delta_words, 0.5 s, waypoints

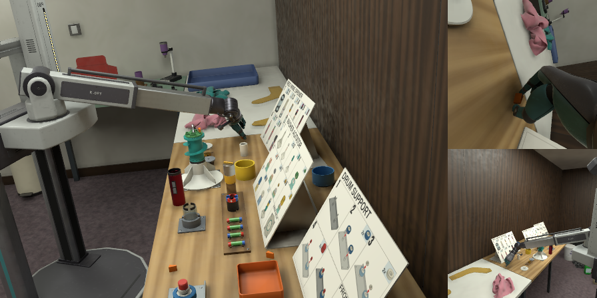R 7 778 2102, 45 88 16, -32 0 95, 11, tips 15 25 122, 15 67 123, 7 36 86, -8 32 78, -18 32 70. Base. Camera 1555, -4 37 93, 99 10 0

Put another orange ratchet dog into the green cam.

R right 0 close 8t500508500i500497500m500500500r500500500l500500500
